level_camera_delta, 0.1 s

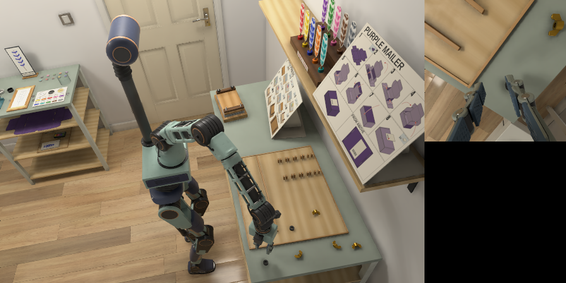R 52 1322 597, 0 100 1, 85 1 -52, 38. Base. Camera 1399, -9 73 67, 99 12 0

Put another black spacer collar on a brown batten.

R506510465499521499500
